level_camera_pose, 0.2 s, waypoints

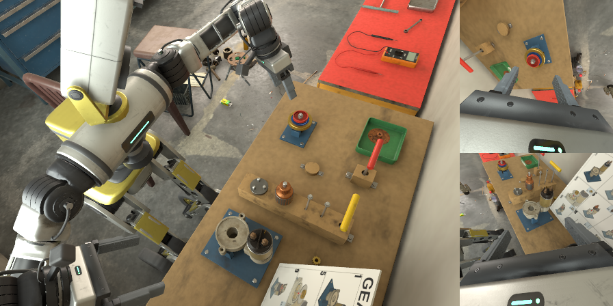R -212 515 126, 72 58 38, 60 -25 -76, 110. L 86 552 583, 33 94 -8, -39 21 89, 70. Base. Camera 731, -9 82 56, 99 11 0
R447629282572558538560475424110 L521638396533594492461521589070 B500500500

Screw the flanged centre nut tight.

done
